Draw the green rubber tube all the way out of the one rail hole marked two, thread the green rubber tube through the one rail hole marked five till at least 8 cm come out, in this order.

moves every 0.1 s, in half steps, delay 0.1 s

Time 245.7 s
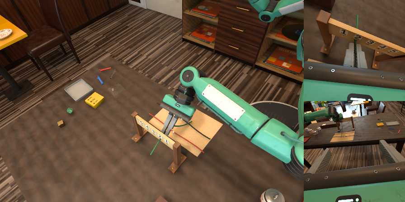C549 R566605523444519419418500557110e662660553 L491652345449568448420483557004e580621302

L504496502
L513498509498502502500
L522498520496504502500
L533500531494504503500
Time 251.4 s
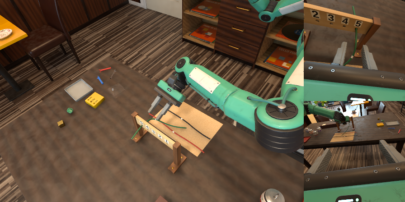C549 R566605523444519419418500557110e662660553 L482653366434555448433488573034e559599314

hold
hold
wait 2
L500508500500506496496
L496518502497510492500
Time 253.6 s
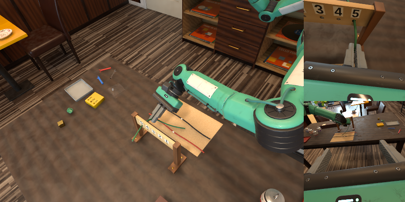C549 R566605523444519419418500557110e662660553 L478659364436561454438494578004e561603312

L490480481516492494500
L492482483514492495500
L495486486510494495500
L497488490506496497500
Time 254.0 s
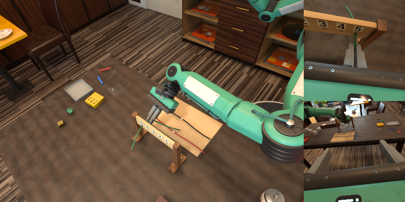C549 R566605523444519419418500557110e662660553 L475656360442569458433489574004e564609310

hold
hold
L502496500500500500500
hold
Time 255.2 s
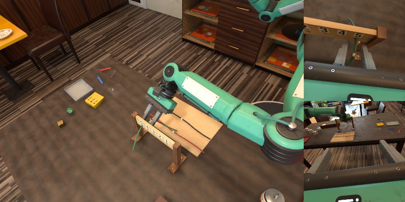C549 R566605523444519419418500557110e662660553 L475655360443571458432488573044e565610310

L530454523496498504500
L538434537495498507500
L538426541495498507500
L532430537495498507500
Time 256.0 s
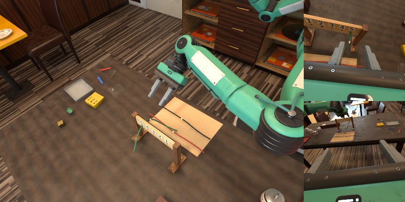C549 R566605523444519419418500557110e662660553 L485636370440565454432488572044e561602312

hold
hold
hold
hold
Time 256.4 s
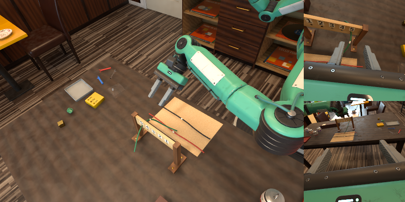C549 R566605523444519419418500557110e662660553 L485636370440565454432488572044e561602313

hold
hold
hold
hold
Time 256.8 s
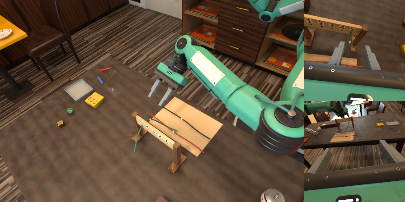C549 R566605523444519419418500557110e662660553 L485636370440565454432488572044e561602313

done
